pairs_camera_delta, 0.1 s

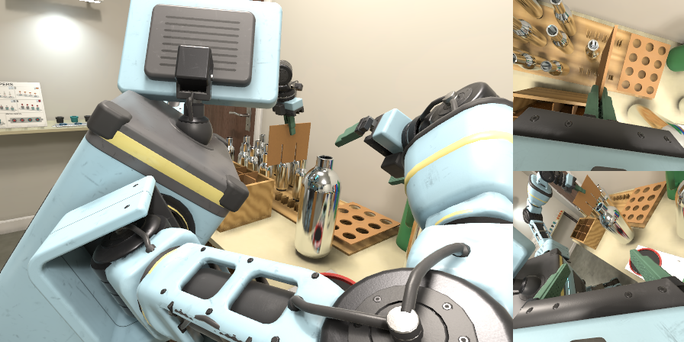R 197 -20 582, -26 17 95, 82 55 13, 110. L 123 -142 1190, 19 85 49, 61 28 -74, 3. Base. Camera 542, 8 -95 -32

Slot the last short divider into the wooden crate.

R: position x=+0 y=+0 z=+0 rotation rx=-0.1 ry=+0.0 rz=+0.0 | L: position x=-54 y=-30 z=-12 rotation rx=+0.0 ry=-0.6 rz=+0.3 grip=-3 | base forward=+0 left=+0 turn_left=+0.0
